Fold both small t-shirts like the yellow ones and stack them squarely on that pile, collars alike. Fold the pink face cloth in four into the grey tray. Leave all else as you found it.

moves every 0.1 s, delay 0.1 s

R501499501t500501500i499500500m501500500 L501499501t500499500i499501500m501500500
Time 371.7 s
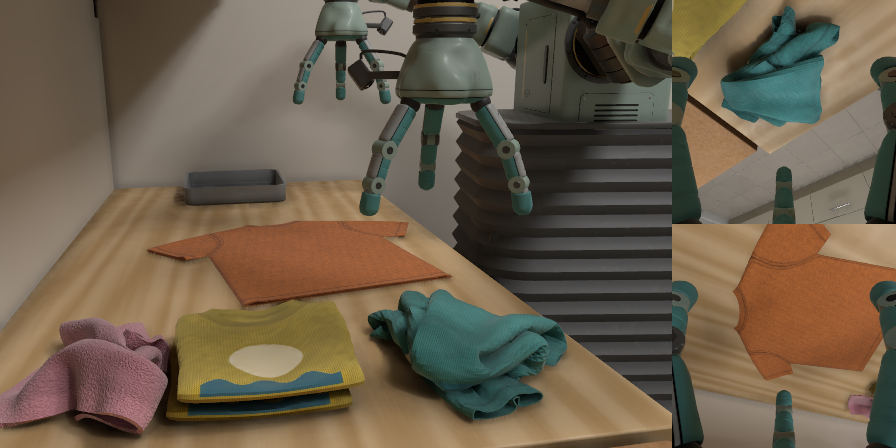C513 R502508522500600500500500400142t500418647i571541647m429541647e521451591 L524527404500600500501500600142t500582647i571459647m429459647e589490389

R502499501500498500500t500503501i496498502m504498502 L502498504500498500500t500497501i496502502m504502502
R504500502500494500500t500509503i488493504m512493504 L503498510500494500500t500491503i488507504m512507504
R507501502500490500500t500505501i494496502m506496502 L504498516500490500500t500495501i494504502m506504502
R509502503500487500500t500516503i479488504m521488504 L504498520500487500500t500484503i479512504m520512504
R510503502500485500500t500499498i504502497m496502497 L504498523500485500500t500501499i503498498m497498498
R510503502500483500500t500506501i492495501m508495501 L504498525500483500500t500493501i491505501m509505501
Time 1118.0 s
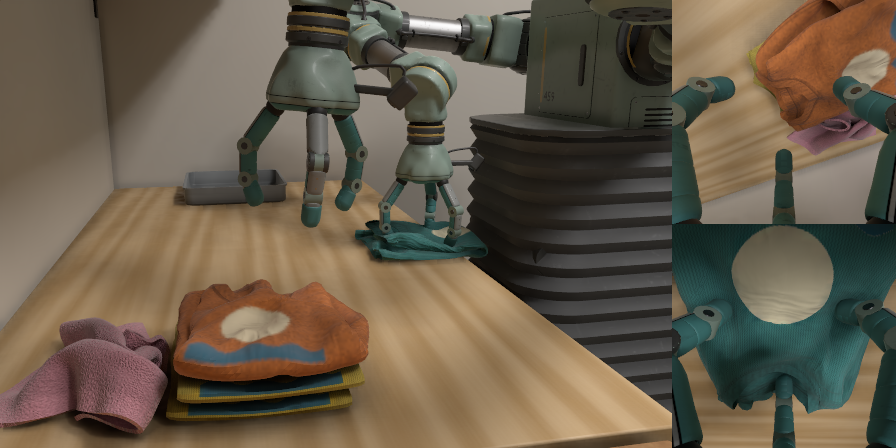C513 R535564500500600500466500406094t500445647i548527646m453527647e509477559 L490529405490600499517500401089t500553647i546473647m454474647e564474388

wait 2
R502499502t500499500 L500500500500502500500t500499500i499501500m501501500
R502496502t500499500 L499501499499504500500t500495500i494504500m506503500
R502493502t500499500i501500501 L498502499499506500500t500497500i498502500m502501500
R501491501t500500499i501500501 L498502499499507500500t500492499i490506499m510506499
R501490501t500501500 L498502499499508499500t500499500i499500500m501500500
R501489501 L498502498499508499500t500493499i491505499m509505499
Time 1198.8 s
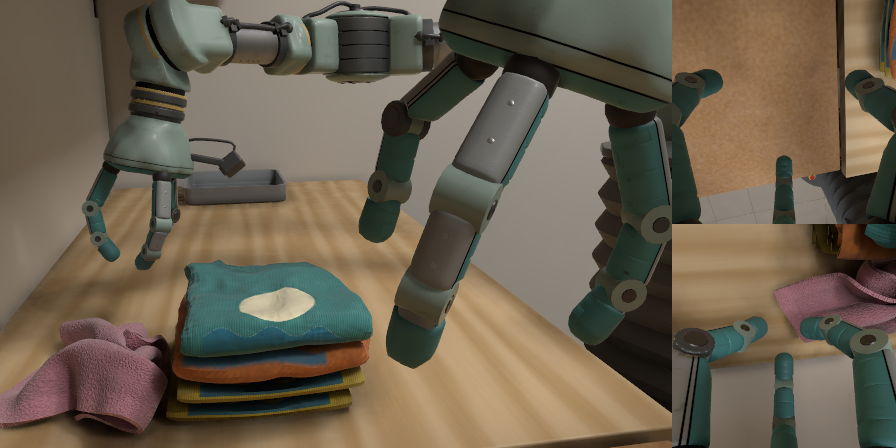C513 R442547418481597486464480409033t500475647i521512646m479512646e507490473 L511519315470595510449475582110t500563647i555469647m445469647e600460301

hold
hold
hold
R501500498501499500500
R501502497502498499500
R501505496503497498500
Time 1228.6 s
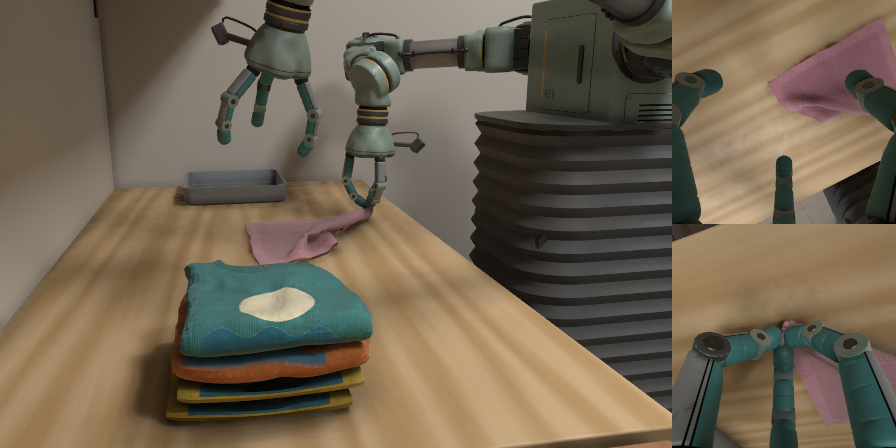C513 R515560548495600500442497419002t500490644i508504643m492504643e520491618 L473519474475595519480475595110t500563647i555469647m445469647e552460432

R501499494 B499497498
R501499494500499500500 B499497499
R500499495 B499497499
R501498497
R501498498 B500498499
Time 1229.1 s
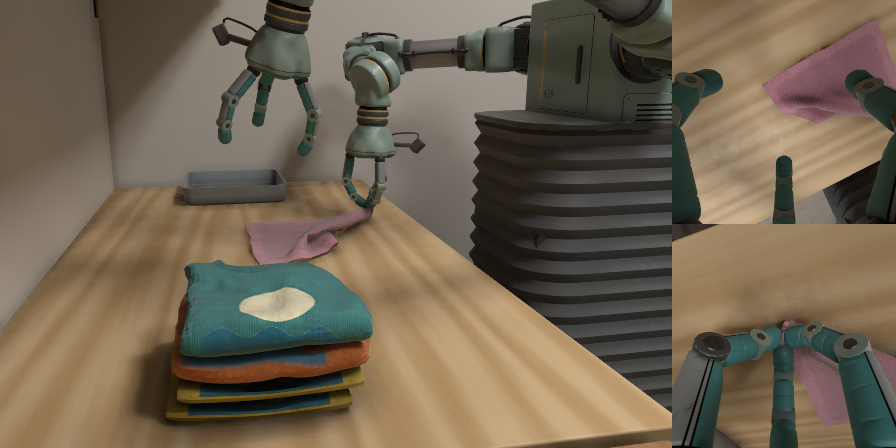C513 R515560548495600500442497419002t500490644i508504643m492504643e520491618 L473519477475595520480475595110t500563647i555469647m445469647e551460434

hold
hold
R501499500
hold
hold
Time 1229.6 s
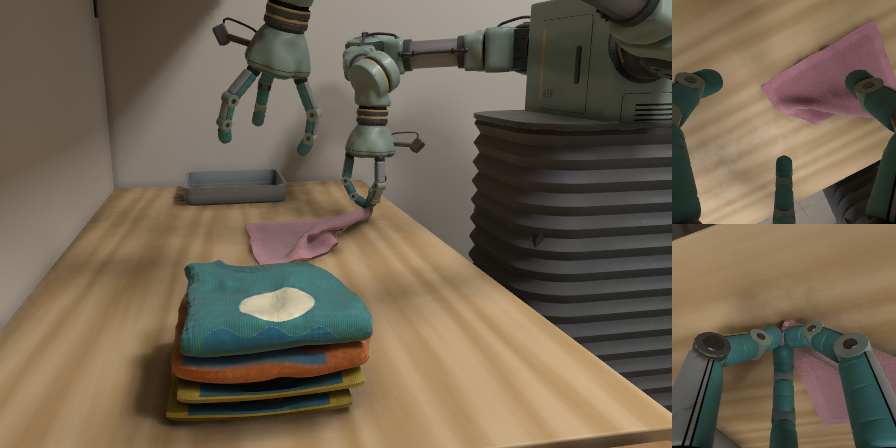C513 R515560548495600500442497418002t500490644i508504643m492504643e520491618 L473519478476595520480475595110t500563647i555469647m445469647e551460435

Rt500517490i478489484m522488483
Rt500508496i489495494m511494493
Rt500496501i502503501m497502501
Rt500492503i507506504m492505504
Rt500492503i508506504m491506504
Rt500494502m493505503
R501499501t500496501i505503501m496503501
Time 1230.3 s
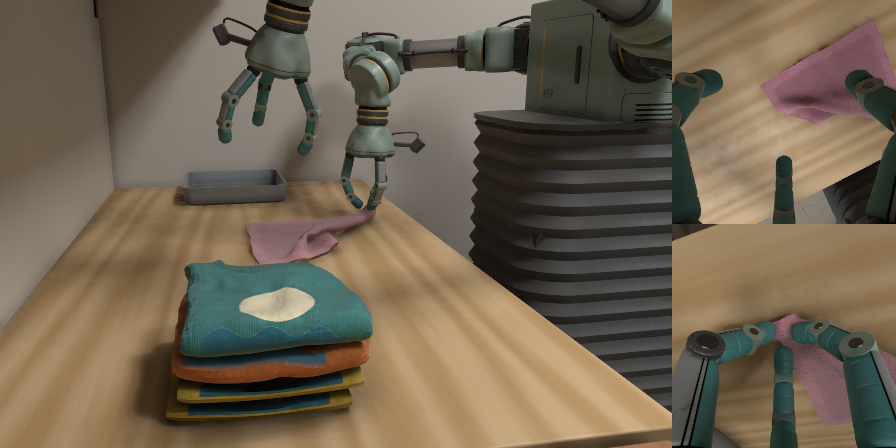C513 R515560548495600500442497418019t500482647i515509646m485508647e520491618 L473519477475595520480475595110t500563647i555469647m445469647e551460435

Rt500498500i502501500m498501500
hold
hold
R501500500t500498500i502501500m498501500
hold
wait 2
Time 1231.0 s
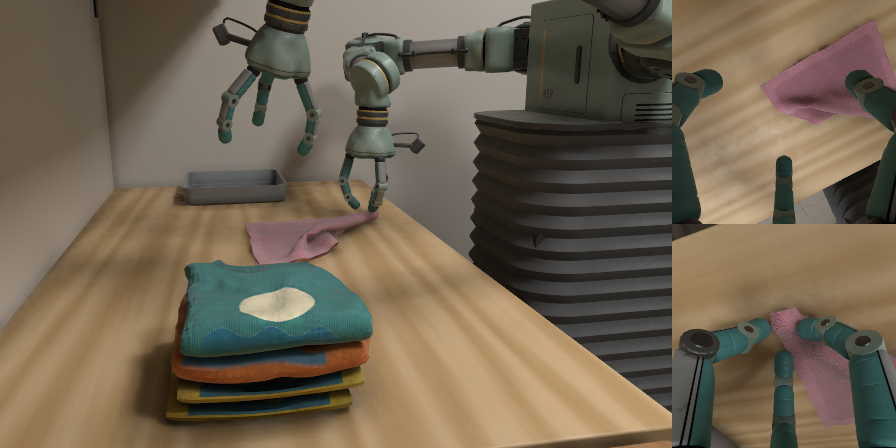C513 R515561548495600500442497418028t500478647i519511647m481511647e520491618 L473519477475595520480475595110t500563647i555469647m445469647e551460435

R502499500t500497500i503501500m498502500
hold
Ri502501500
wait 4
R501499501
hold
hold
R500495501500499500500 L503500500501497499500t500497500i499500500m502501500
R500491501500498500500 L505502499501494498500t500491500i493504500m508504500
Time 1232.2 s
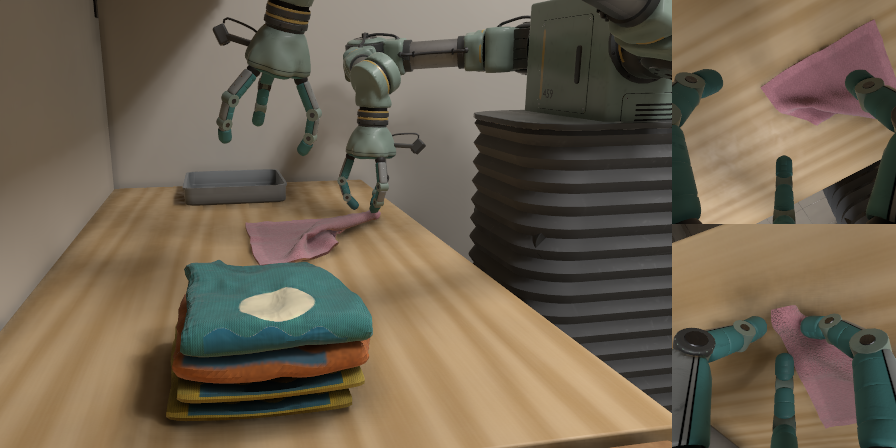C513 R515561548495600500442497418034t500475647i522512647m479513647e520491618 L473519478475595520480475595110t500563647i555469647m445469647e551460435

R500488501500497500500 L507503499501491497500t500497500i499500500m501501500
R500487500500496500500 L507504498501490497500t500491499i490506500m510506500
R499486500500496499500 L507504498502489497500t500502500i499501500m500500499
R498486500500496499500 L506504498502489497500t500499500i494504500m507504500
R498486501500496499500 L507504499502489497500t500490499i484509498m516509498
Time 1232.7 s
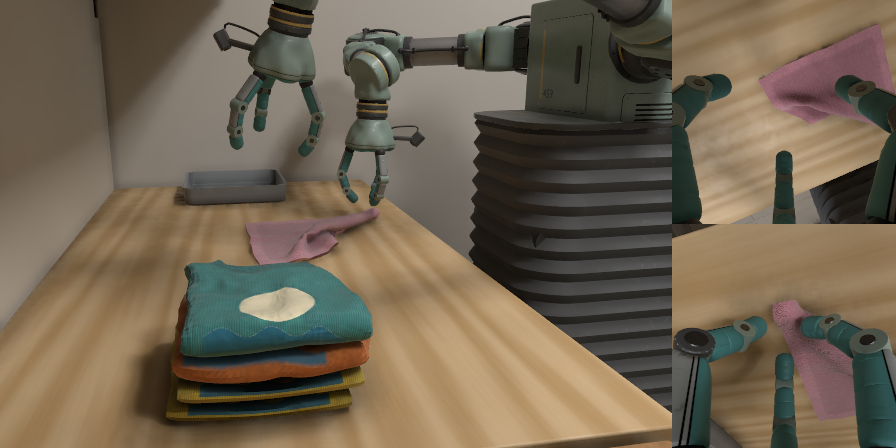C513 R515557548495600499446497416034t500475647i522512647m479513647e520489618 L475521477477595518469475591093t500554647i548473647m453473647e552460434

R498487501500496500500 L506504499502489497500t500500499i500500499m501500500
R498488501500496500500 L506505499502488497500t500494500i494503499m505503500
R497488500500496500500 L506505500502487496500t500502500i506496500m493496500
R496490500500494499500 L505505500502486496500i503498500m496498500
R495491500500492500500 L505505500502486496500t500500501i502499500m497499500
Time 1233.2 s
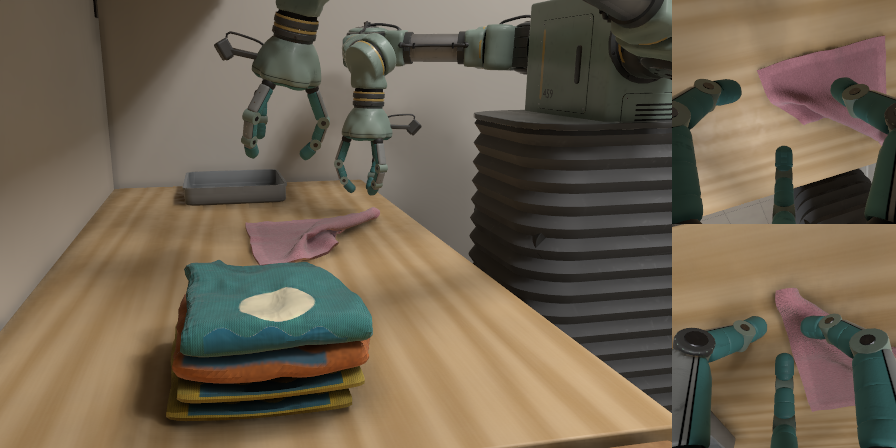C513 R514552549496600499451497413034t500475647i522512647m479513647e520485619 L477523476478596517452474584081t500550646i541476646m459476647e552461432

R494492499500490500500 L504506501502485496500t500499500
R493493499500489500500 L504506501502483496500t500497500i498501500m502501500
R491493498500487500500 L503506501502482496500t500494499i492505499m509504499
R489493497500486500500 L503506500502481495500t500497500i497502500m503501500
R487493496499486500500 L503506501502481495500t500494500i493504500m507504500
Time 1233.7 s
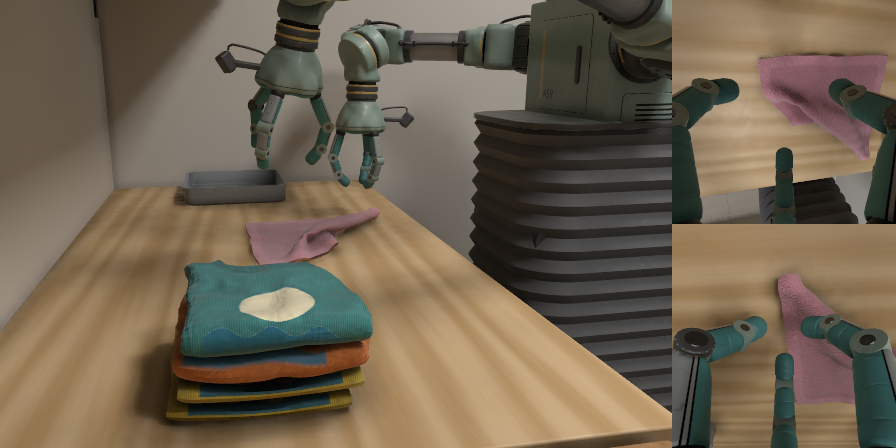C513 R510549548497600499463497407034t500475647i522512647m479513647e520485619 L478526476480597516433475570080t500548646i541476646m458476646e552462433

R484493496499486499500 L504506501502480495500t500487499i486508498m514508498
R482493495499485499500 L504507501502480495500t500497500i496503500m504503500
R480493494499484500500 L504507500503479495500t500491499i490506498m510506498
R479494494499484500500 L503508500503478495500t500504501i506497501m495497501
R478494493499484500500 L503508500503478495500t500501501i503498501m497498501
